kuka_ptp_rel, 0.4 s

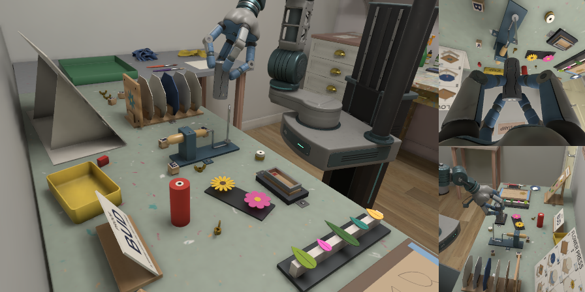R joints 65 -99 -14 112 -7 40 -46, 466 123 235, 49 45 -74, -9 87 48, 37, tips 0 -28 157, 29 0 157, 0 28 157, -29 0 157. Torso joints 458. Camera 688 820 411, -27 -84 -48, -96 28 4

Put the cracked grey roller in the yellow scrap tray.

PTP_REL {A1 -9.97, A2 7.80, A3 13.33, A4 -10.70, A5 7.34, A6 -1.70, A7 2.06}
GRIP(22.7)
